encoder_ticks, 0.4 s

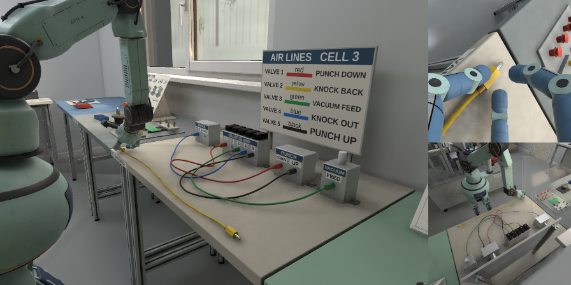R joints -28 48 119 -66 -46 65, 322 396 29, -1 79 -62, 86 32 40, 22, tips 0 -19 147, 17 10 147, -17 10 146. Torso joints 274. Base. Camera -2 -705 349, 55 79 -28, 82 -57 0
1727,2593,3404,1299,1524,2785,22,0,-19,147,17,10,147,-17,10,146,274,0,0,2048

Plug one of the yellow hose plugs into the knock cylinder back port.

1726,2603,3399,1307,1521,2775,23,0,-19,147,17,10,146,-17,10,146,274,0,0,2048
